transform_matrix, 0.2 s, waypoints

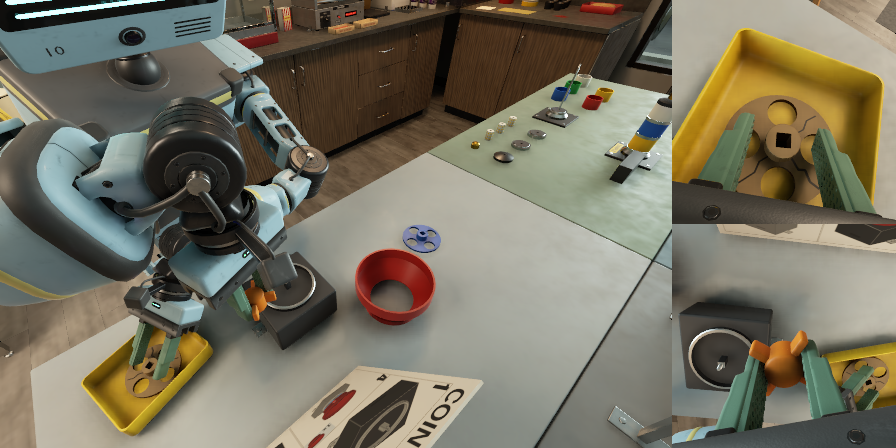R 555 -191 217, 0 0 -100, 2 -100 0, 27. L 370 -312 27, 11 -74 -66, -99 -14 0, 46. Base. Camera 767 -310 550, -41 59 -69, 84 54 -3
right matrix: 1.000 0.023 0.001 0.555 0.023 -1.000 0.005 -0.191 0.001 -0.005 -1.000 0.217; gripper: 0.027
left matrix: 0.089 -0.990 0.107 0.370 -0.658 -0.139 -0.740 -0.312 0.748 -0.005 -0.664 0.027; gripper: 0.046
base: 0.000 0.000 0.000

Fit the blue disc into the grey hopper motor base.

right matrix: 1.000 0.024 0.001 0.555 0.024 -1.000 0.005 -0.191 0.001 -0.005 -1.000 0.217; gripper: 0.000
left matrix: 0.089 -0.990 0.108 0.373 -0.657 -0.140 -0.740 -0.298 0.748 -0.005 -0.663 0.087; gripper: 0.049
base: 0.000 -0.001 0.000
